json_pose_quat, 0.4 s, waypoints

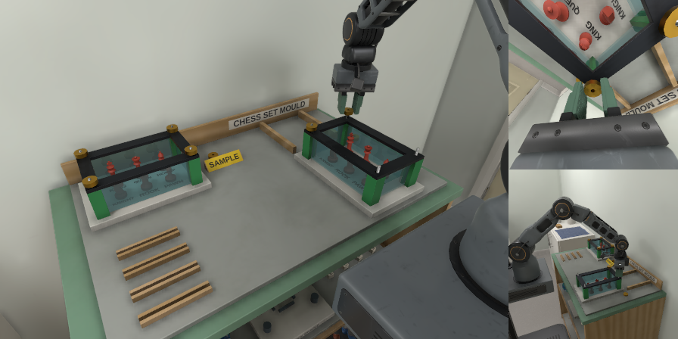R 545 -184 135, 0 2 -100, 54 84 2, 26. Base. Camera 11 418 495, 70 -41 -58, -52 -85 -1
{"arm": {"position": [0.545, -0.184, 0.135], "rotation": [0.005, -0.282, -0.959, -0.011], "gripper": 0.026}, "base": [0.000, 0.000, 0.000]}

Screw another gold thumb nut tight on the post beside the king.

{"arm": {"position": [0.545, -0.184, 0.129], "gripper": 0.000}}
